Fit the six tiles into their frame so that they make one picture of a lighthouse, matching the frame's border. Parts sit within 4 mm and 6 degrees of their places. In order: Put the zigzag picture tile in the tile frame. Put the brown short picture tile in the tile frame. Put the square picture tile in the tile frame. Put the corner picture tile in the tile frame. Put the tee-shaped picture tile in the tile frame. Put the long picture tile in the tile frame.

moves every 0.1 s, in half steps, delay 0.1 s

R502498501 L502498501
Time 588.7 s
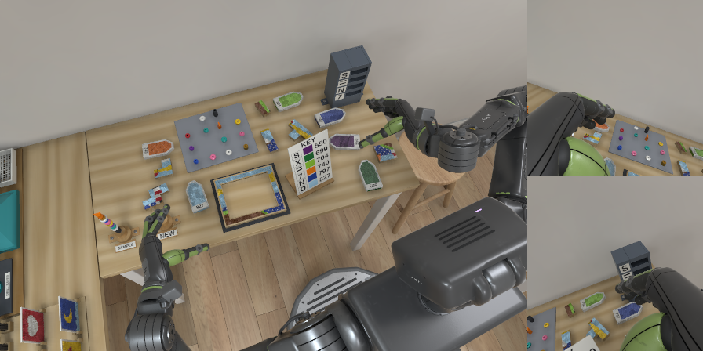C564 R555687371425563520528503596096t515488623i521606624m504606625r487607622l472604602e641684377 L452692310546554571574521436096t515512623i521394624m504394625r487393622l472396602e459744235

Rm500498500
Ri498500500m500481499r500489501l500498501
Ri496500500m500456485r500458494l502476507
Ri495500500m502444462r502436467l506446496
Rm502458456r503448447l507438468
Ri498500500m502482468r502476456l504462454
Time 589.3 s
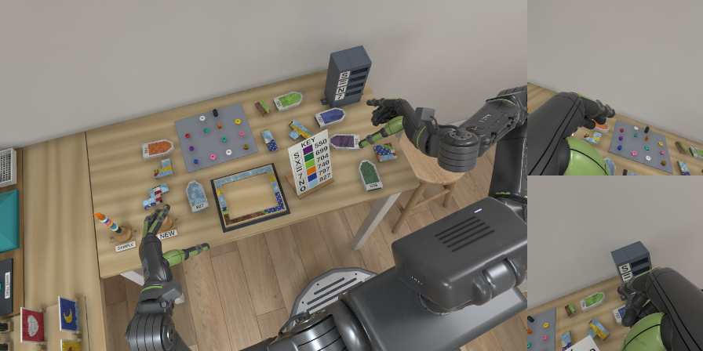C564 R555686371425563520528503596076t515488623i517605624m505553600r488551604l476564606e641683377 L452692310546554571574521436096t515512623i521394624m504394625r487393622l472396602e459744235

Rm501496486l502488462
Rm500499494l500500484
Rm500500496r500501495l501500494
R502496501m500500497r500500498l500500498 L503494499
R503484499r500500498e500484500 L503482499e500484500
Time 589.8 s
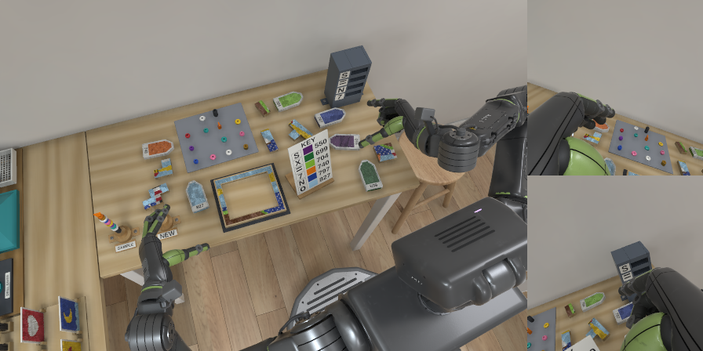C564 R555686371425563520528503596072t515488623i516605624m506544575r490540568l479538560e641683377 L452692310546554571574521436096t515512623i521394624m504394625r487393622l472396602e459744235

R503466499r500500498e500468500 L502466501e500468500
R502452501r500500498e500456500 L502452501e498454499
R502448501e498454499 L502446501e494448499
R502452501e500456500 L502452501e496454500
R502460501e500462500 L502460501e500462500
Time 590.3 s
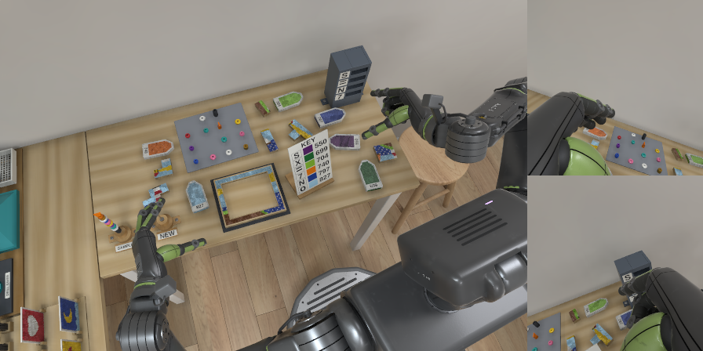C564 R555676371425563520529503596072t515488623i516605624m506544575r490540566l478539560e641675377 L452681310546554571574521436096t515512623i521394624m504394625r487393622l472396602e458734235

R503464499e500464500 L502462501e502464501
R503462499e500462500 L503460499e502462501
R502460501e500460500 L503458499e500460500
R502460501e500460500 L504458500e500460500
R504464500e502464501 L504464502e504466500
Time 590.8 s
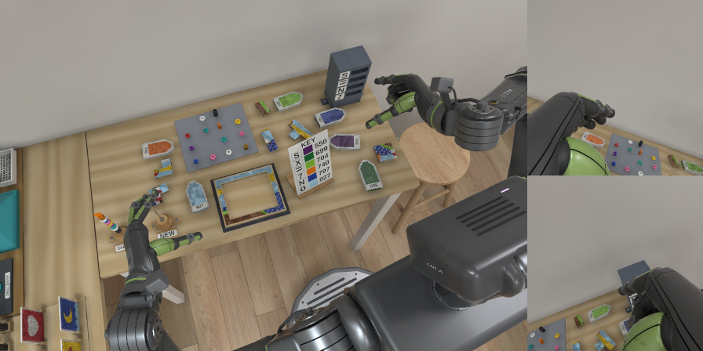C564 R555665371425563520528503596072t515488623i516605624m506544575r490540566l478539560e641664377 L452671310546554571574521436096t515512623i521394624m504394625r487393622l472396602e458723235

R504478500e504474502 L502478501e510480502
hold
L503498499
R503498499
hold
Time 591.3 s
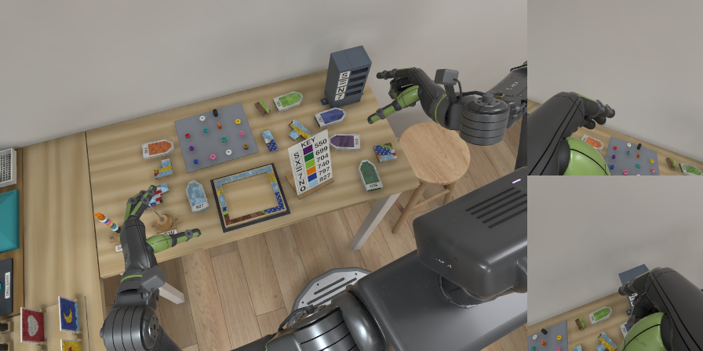C564 R555662371425563520528503596072t515488623i516605624m506544575r490540566l478539560e641659377 L452668310546554571574521436096t515512623i521394624m504394625r487393622l472396602e459719235

hold
B500503502
B501512508
B503525517
B504538526
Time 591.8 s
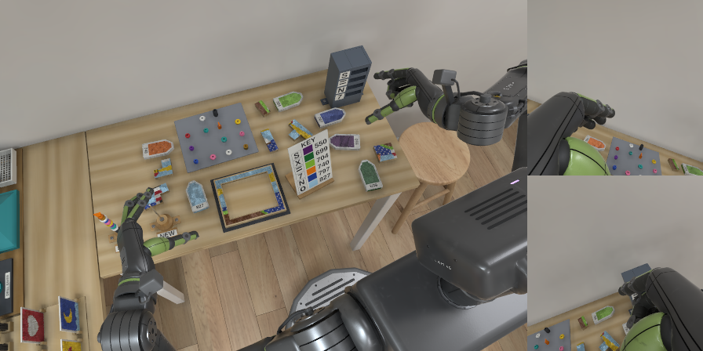C564 R554662371424562520528503596072t515488623i516605624m506544575r490540566l478539560e639659377 L451667308545554571575521437096t515512623i521394624m504394625r487393622l472396602e458719234

B504547533
B505551536
B505551535
B504546532
B503538526
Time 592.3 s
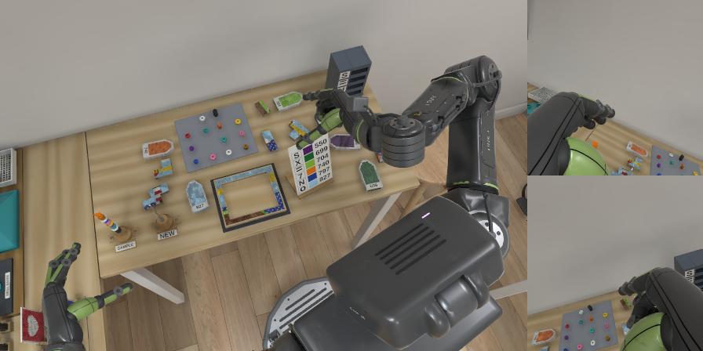C564 R513662356423563510515503599072t515488623i516605624m506544575r490540566l478539560e603658375 L419668281536553577582521447096t515512623i521394624m504394625r487393622l472396602e440719211

B502526518
B501511508
hold
hold
hold
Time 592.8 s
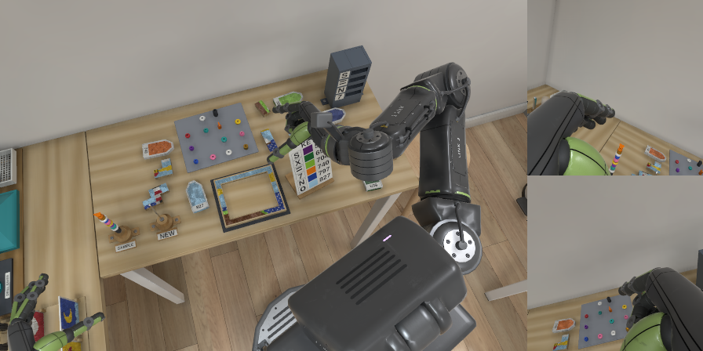C564 R503662350422563506511503599072t515488623i516605624m506544575r490540566l478539560e587659372 L412667271532554578585521451096t515512623i521394624m504394625r487393622l472396602e432718199

hold
hold
hold
hold
hold
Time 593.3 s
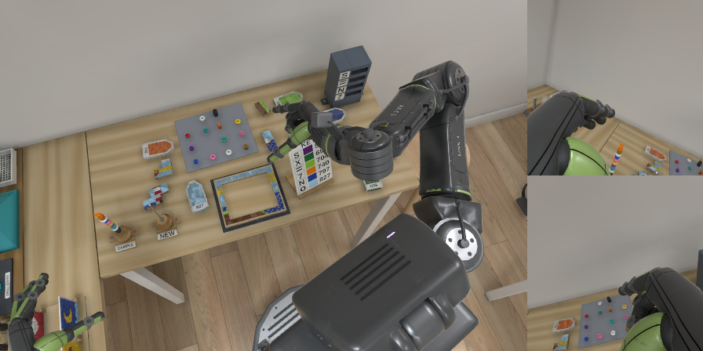C564 R502662350422563506510503599072t515488623i516605624m506544575r490540566l478539560e586658372 L411667270532553578585521451096t515512623i521394624m504394625r487393622l472396602e433719199

R486504500t500503501i500497501e487488498
R460512494t500512501i500489501e468478497
R435528491503500500500i500489501e441490500
R421544491t500506500e424512503
R415556492502498501500t500504500i500496500e423526502
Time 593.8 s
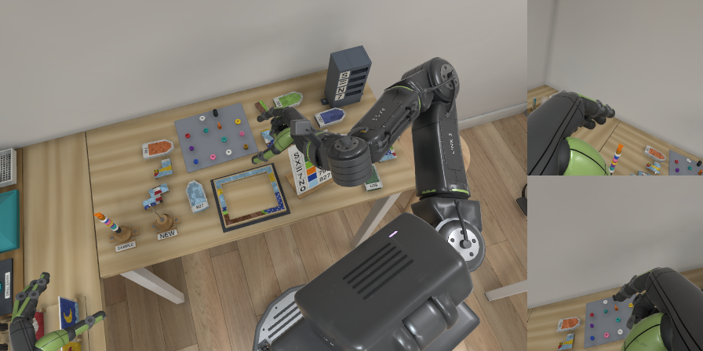C564 R492666349423563507510502599055t515499624i516594625m506544575r490540566l478539560e579656372 L412667271532554578585521451096t515512623i521394624m504394625r487393622l472396602e433719199

R417562496502496501500t500508501i500490501m500500499r500501499l501501499e432530499
R422564499502494501500t500503500i500498500r500501500l501500500
R427568503500492503500e451556497
R429570504500490503500
R431572505502490501500m500500501 L503498500
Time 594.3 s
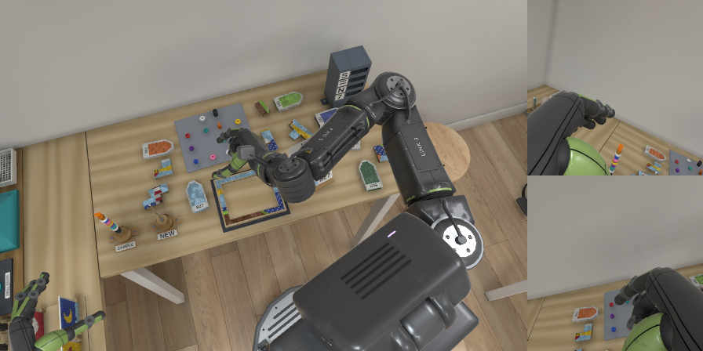C564 R469684348422562503505501600050t515503624i516591625m506544574r490541566l479539560e561666371 L412667271532554578585521451096t515512623i521394624m504394625r487393622l472396602e433719199

R431572508502490501500
R433574509499488502500
R433574512500484500500e475538490
R434574514500484500500e480536491
R435574516500484497500e475534487
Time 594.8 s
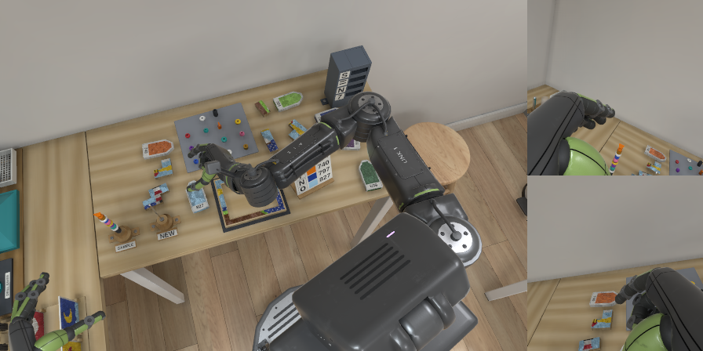C564 R449704351422563495493501600051t515502624i516591625m506544575r490541566l479539560e553679369 L412668271532554578585521451096t515512623i521394624m504394625r487393622l472396602e432719199

R435574516500482497500e474536484
R436578518501480496500e473534483
R436576518502478494500e468528480
R437576520502478494500e463526476
R437576520505478493500e456524472
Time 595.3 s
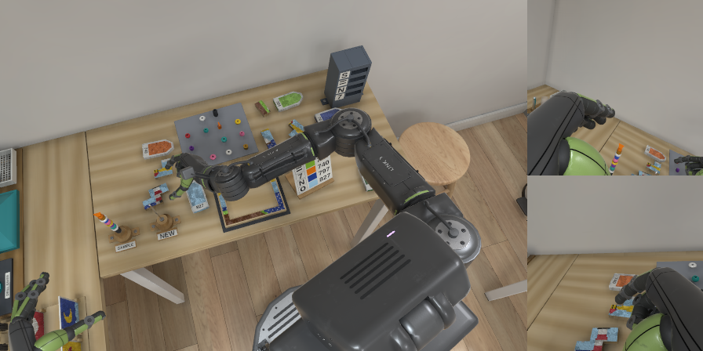C564 R431726354428566481475501597051t515502624i516591625m506544575r490541566l479539560e545688365 L412667271532554578585521451096t515512623i521394624m504394625r487393622l472396602e432719199

R442580520505478493500e453524467
R447576519503480492500
R464560514503486495500
R483542507502492497500
R497520505
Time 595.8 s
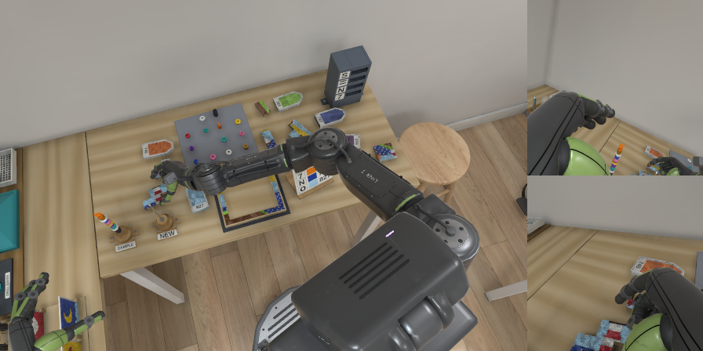C564 R417746358436572472459500591051t515502624i516591625m506544575r490541566l479539560e533694356 L411667271532554578585521451096t515512623i521394624m504394625r487393622l472396602e433719199

hold
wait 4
R503496500
hold
hold
hold
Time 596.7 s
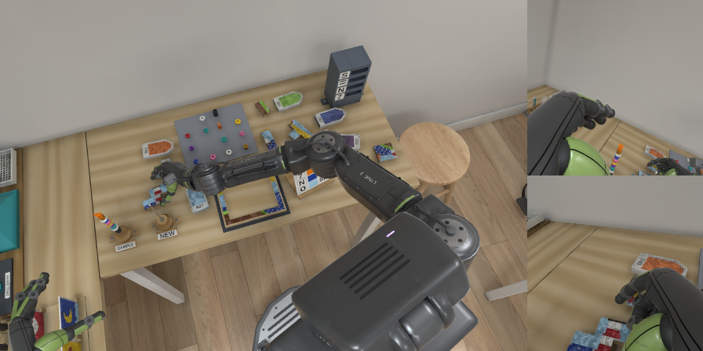C564 R417747359437572471459500591051t515502624i516591625m506544575r490541566l479539560e532695355 L412667271532554578585521451096t515512623i521394624m504394625r487393622l472396602e433719199

R494510498
R485522497
R483528496
R491526499
R498518499
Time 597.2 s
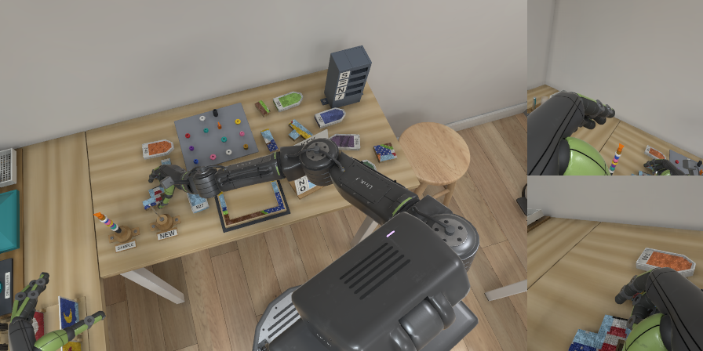C564 R414752358437572471459500591051t515502624i516591625m506544575r490541566l479539560e529697351 L411667271532554578585521451096t515512623i521394624m504394625r487393622l472396602e433719199

R501510498e498518489
hold
hold
hold
R503498500
R503502500
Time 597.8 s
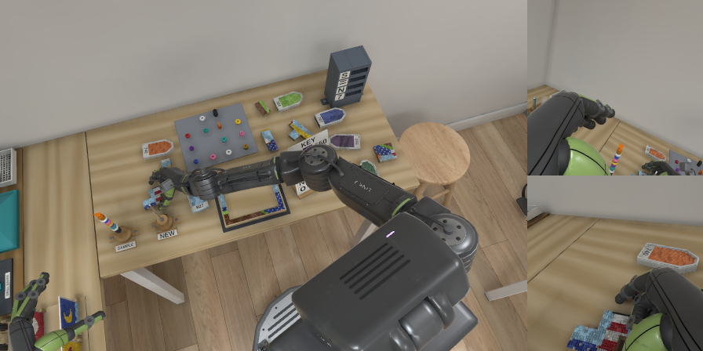C564 R413755358437572471459500591051t515502624i516591625m506544575r490541566l479539560e528701349 L412667271532554578585521451096t515512623i521394624m504394625r487393622l472396602e432719199

R503504500e500516493
R503504500e501520491
R504504501
R503502500
R503502500
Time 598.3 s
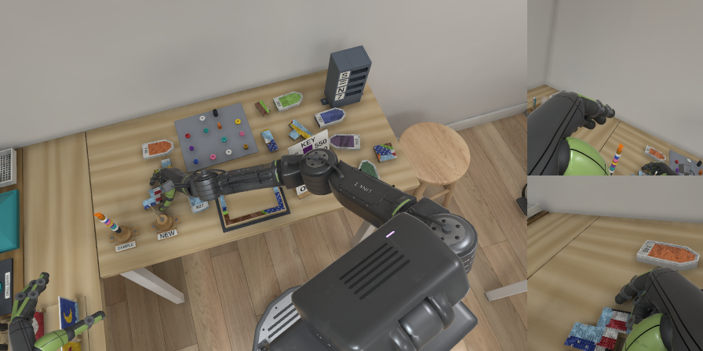C564 R414756358437572471459500591051t515502624i516591625m506544575r490541566l479539560e529704348 L412667271532554578585521451096t515512623i521394624m504394625r487393622l472396602e432719199

R503504500
R502504501
R503496500t499500500i499500500
hold
hold
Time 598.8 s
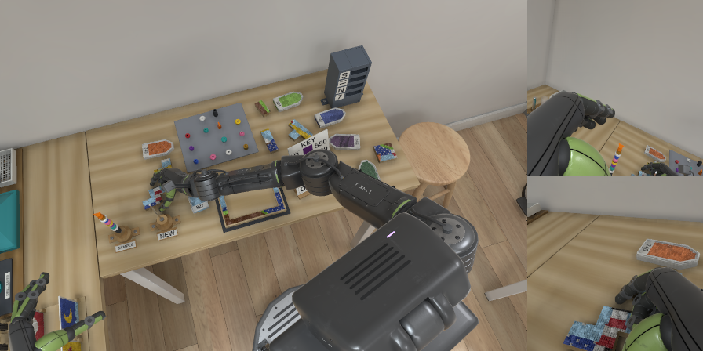C564 R414757358437572471459500591051t516502624i515592625m506544575r490541566l479539560e528704348 L412667271532554578585521451096t515512623i521394624m504394625r487393622l472396602e432719199

hold
hold
hold
R503496500
R503494500
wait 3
Rt500513500i500487500
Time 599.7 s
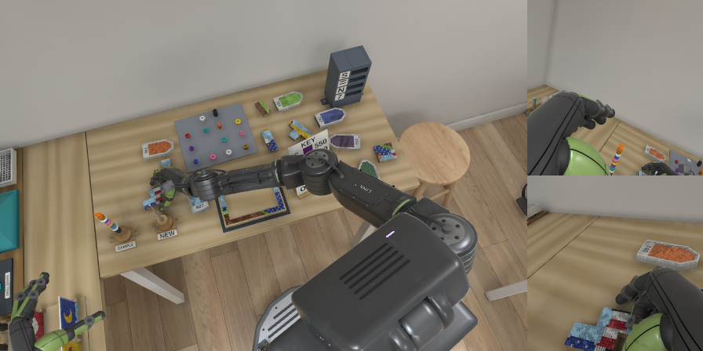C564 R414756358437572471459500591051t515501624i515592625m506544575r490541566l479539560e529704348 L412667271532554578585521451096t515512623i521394624m504394625r487393622l472396602e432719199

hold
Rt500512500i500488500
Rt500504500
Rt501500500i501497500m500500499
Rt500505500i501493500m500500498r500500498l500501498
Rt500509499i501490499m500500497r500500497l500500497
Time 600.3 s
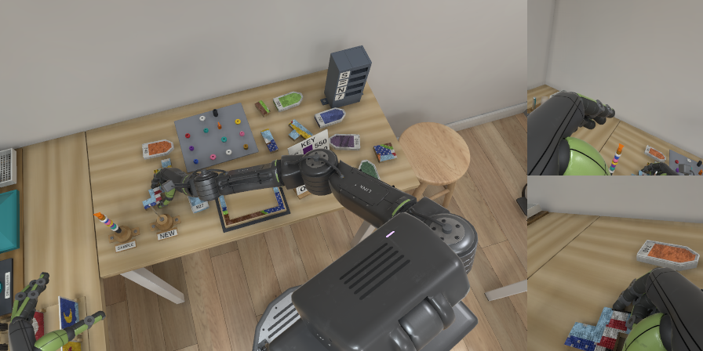C564 R414756358437572471459500591035t515512624i515580625m506544575r490541566l479539560e529704348 L412667271532554578585521451096t515512623i521394624m504394625r487393622l472396602e432719199

Rt500510499m500500497l501500497
Rt501512499i501490499m500500497r500500497l501500497
Ri501489499m500500497r500500497
Rm500500497l500500498
Rm500500497r500500497l500500498
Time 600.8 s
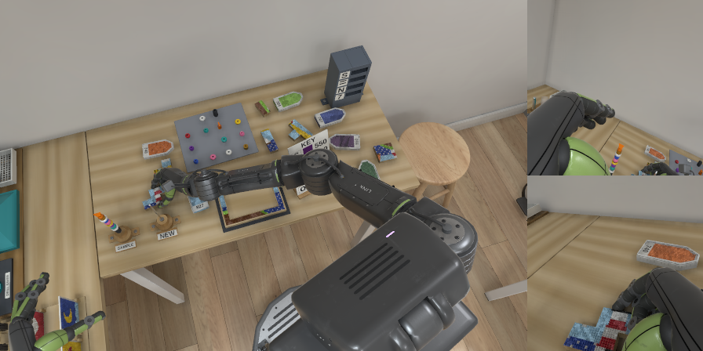C564 R414756358437572471459500591033t515513624i515578625m506544570r490540562l479539556e529704348 L412667271532554578585521451096t515512623i521394624m504394625r487393622l472396602e432719199

hold
R503486500m500500497r500501497l500501498
R506466499500502500500
R515444496500506500500m500500497r500501498l500501498
R530426492501510498500
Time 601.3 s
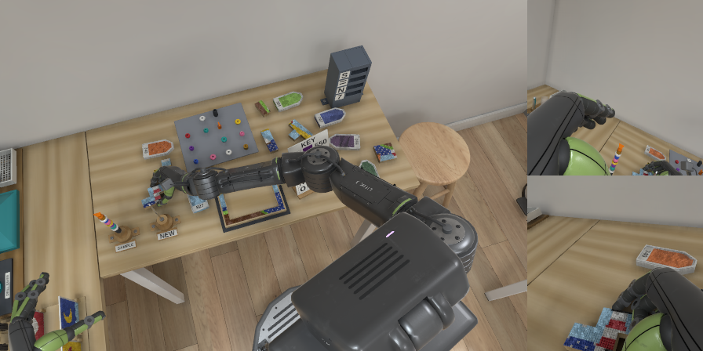C564 R414752358436572472460500592033t515513624i515578626m506544565r490541558l479540553e529703349 L411667271532554578585521451096t515512623i521394624m504394625r487393622l472396602e432719199

R551422490501514498500e539472542
R567430488500516500500m500501498r500501499l500501499e548476543
R580446487499514502500e556486542
R587462490498510503500e566494539
R593476492498506503500r499501499e575502536
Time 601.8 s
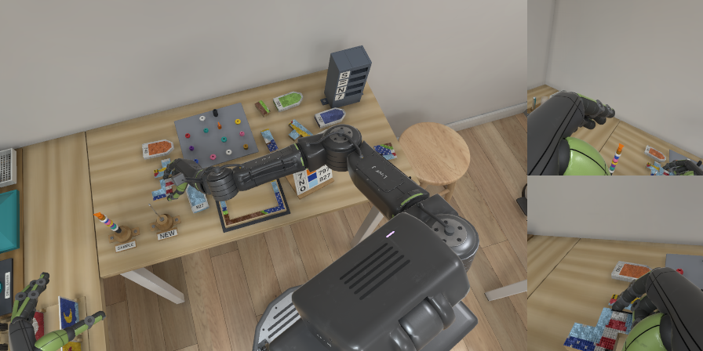C564 R430735356433572481472500596034t515513624i515578626m506545562r490542557l478541551e541697360 L412667271532554578585521451096t515512623i521394624m504394625r487393622l472396602e432719199

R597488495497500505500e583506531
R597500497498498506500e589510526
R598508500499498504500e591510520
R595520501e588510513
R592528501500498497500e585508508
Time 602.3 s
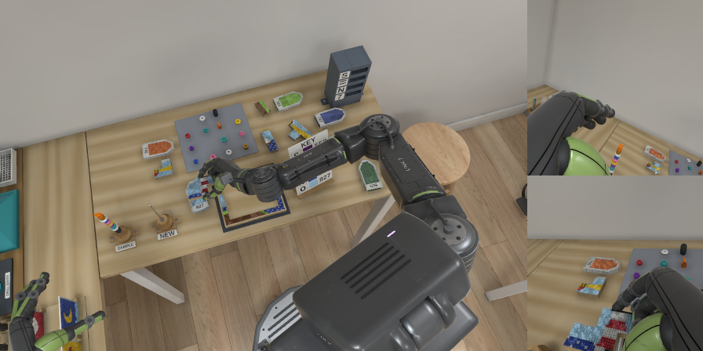C564 R455734355430569480473500596034t515513624i515578626m506545562r490543556l478542551e564699368 L412667271532554578585521451096t515512623i521394624m504394625r487393622l472396602e432719199

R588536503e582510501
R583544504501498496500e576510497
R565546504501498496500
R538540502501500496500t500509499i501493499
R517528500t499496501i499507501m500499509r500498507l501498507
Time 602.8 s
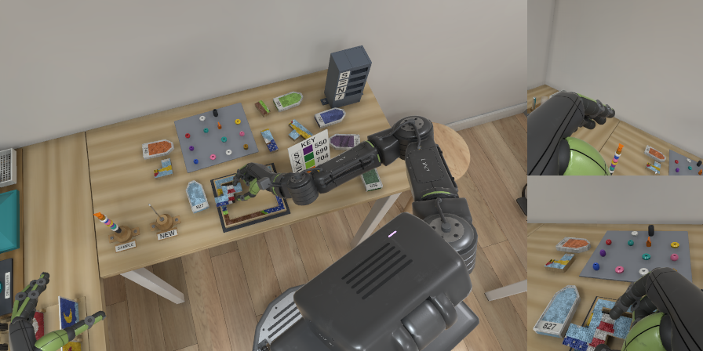C564 R476745356433571480472500596018t516523624i516568624m506545562r490543556l478542551e585701368 L412667271532554578585521451096t515512623i521394624m504394625r487393622l472396602e432719199

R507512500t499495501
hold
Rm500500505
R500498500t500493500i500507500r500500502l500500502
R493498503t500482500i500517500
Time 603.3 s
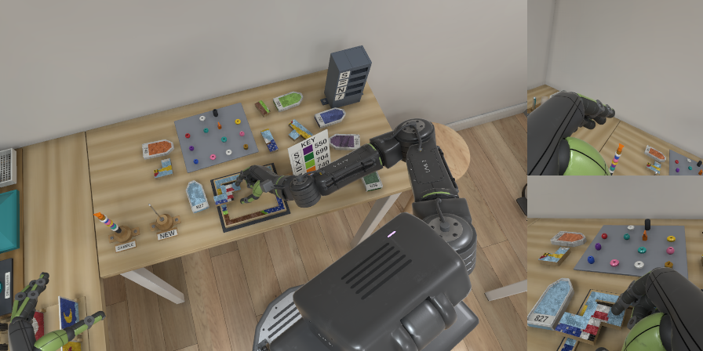C564 R477748356433572480472500596025t515519624i515575626m506544573r490541563l479539558e586703367 L412667271532554578585521451096t515512623i521394624m504394625r487393622l472396602e432719199

R485496504m500500501r500500502
R479496505r500500502
R477498506500498500500
R477500506
R479500505
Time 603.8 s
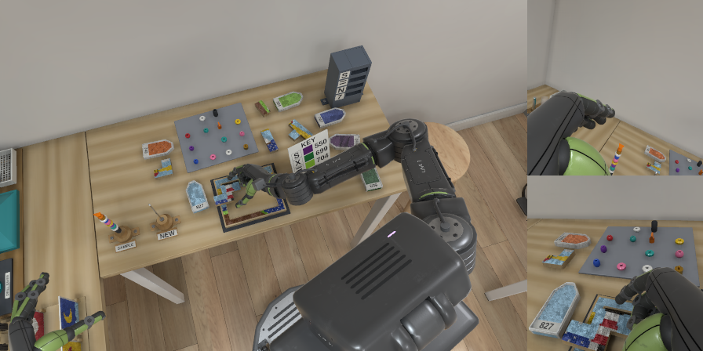C564 R471748357434572480471501596051t515501624i515592626m506544574r490541566l478539559e582703368 L412667271532554578585521451096t515512623i521394624m504394625r487393622l472396602e432719199

R482502505
R488506504
R494510501
R500512500
R502514501
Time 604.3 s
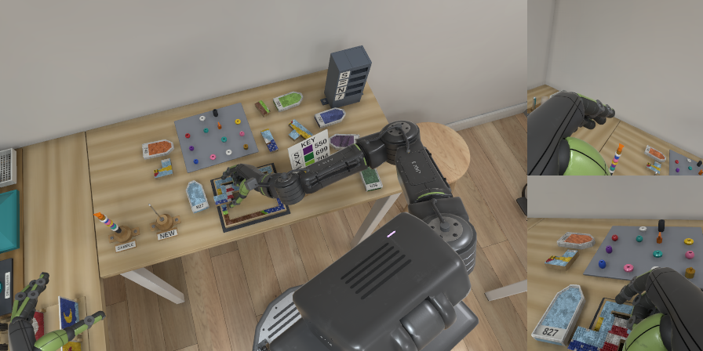C564 R467750358434572480471501596051t515501624i515592626m506544574r490541566l478539559e578705367 L412667271532554578585521451096t515512623i521394624m504394625r487393622l472396602e432719199

R503514500
R503510500
R501506498e497498500
hold
hold
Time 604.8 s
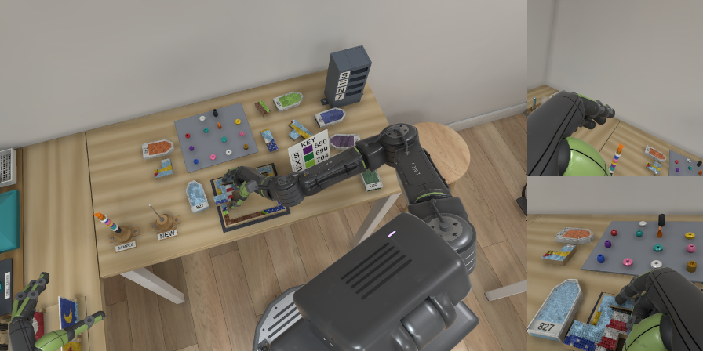C564 R467753358434572480471501596051t515501624i515592626m506544574r490541566l478539559e578706366 L412667271532554578585521451096t515512623i521394624m504394625r487393622l472396602e432719199

hold
Rt500502500i500498500
Rt500512500i500489500
Ri500489500
Rt500511500i500489500
Rt500499500i500499500
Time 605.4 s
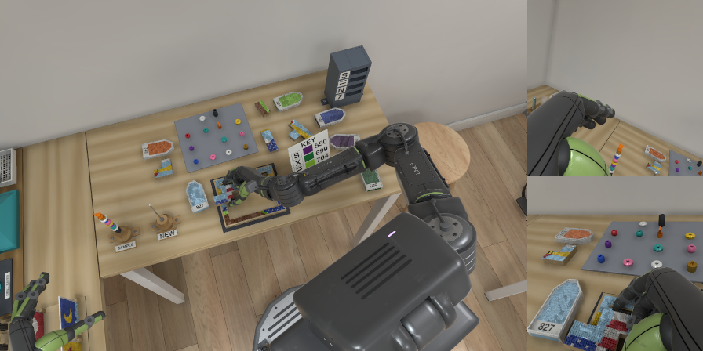C564 R467753358434572480471500596036t515511625i515582626m506544574r490541566l478539559e578706366 L412667271532554578585521451096t515512623i521394624m504394625r487393622l472396602e433719199

Rt500503500i500496500m500500499r500500499
Rt501508499i501492499m500500497r500500497l501500497
Rt500510499i501490499
Rt500511499i501489499m500500497r500500497
R503498500m500500497r500500497l501500498
Rt501511499i501489499m500500497l501500498
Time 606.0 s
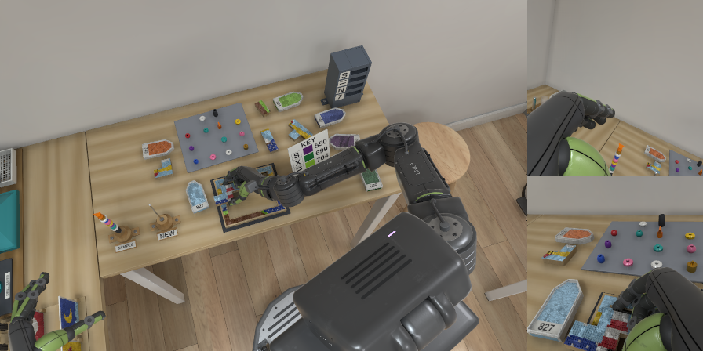C564 R467753358434572480471500596033t515513624i515579625m506544571r490541563l479539556e578706366 L412667271532554578585521451096t515512623i521394624m504394625r487393622l472396602e433719199

Rm500500497r500500497l500500498
Rm500500497l500500498
Rm500500497r500501497l500500498
R503492500
R506484499m500500497r500501498l500501498
R514480498501500496500
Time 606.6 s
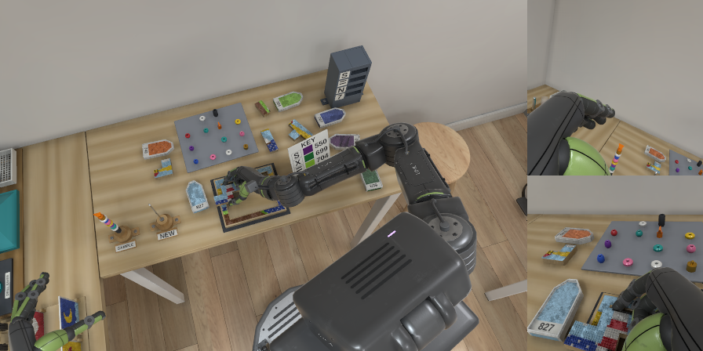C564 R467753358434572480471501596033t515513624i515579626m506544566r490541558l479540553e578706367 L412667271532554578585521451096t515512623i521394624m504394625r487393622l472396602e433719199

R527478492502502490500m500501498r500501498
R539482490503504485500
R544488487501504484500r500501499l500501499
R534494490501504488500
hold
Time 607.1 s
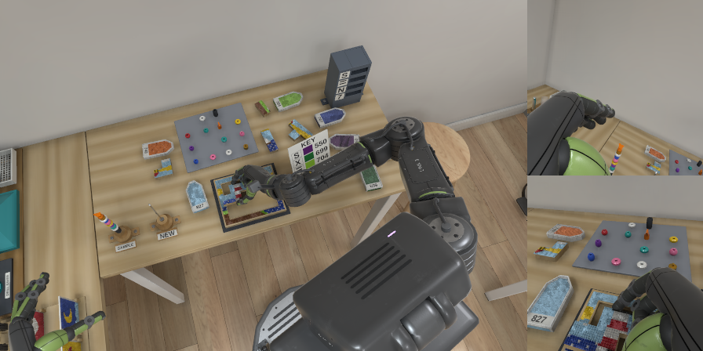C564 R475749356440578482474502596033t515513624i515579626m506545563r490542556l478541551e580702368 L412667271532554578585521451096t515512623i521394624m504394625r487393622l472396602e433719199

hold
hold
hold
R503504500500498500500
R501510498
R503514500e498504499
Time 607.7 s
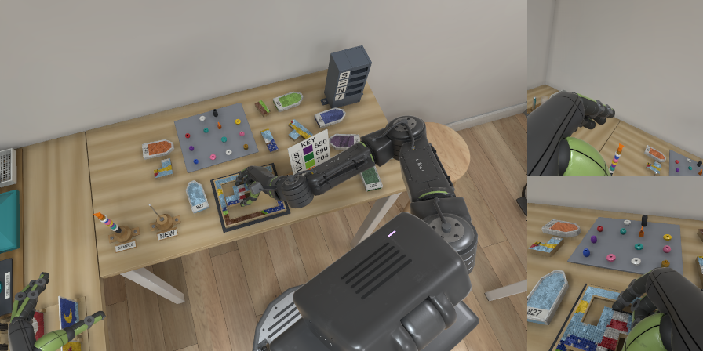C564 R476749356442580483474502597033t515513624i515579626m506545563r490542556l478541551e581702368 L412667271532554578585521451096t515512623i521394624m504394625r487393622l472396602e433719199

R503512500e498504499
R502512501e498504499
R503512500
R503508500
R503504500
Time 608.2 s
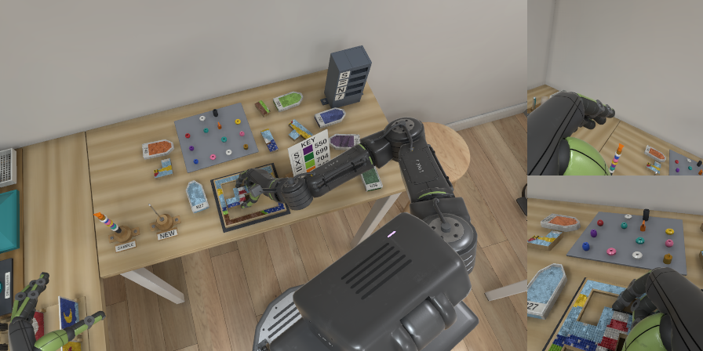C564 R476753356442580483474502596033t515513624i515579626m506545563r490542556l478541551e580703368 L412667271532554578585521451096t515512623i521394624m504394625r487393622l472396602e432719199

hold
hold
hold
Rt501505500i500495500
Rt499500500i500499500
Rt500498500i500502500
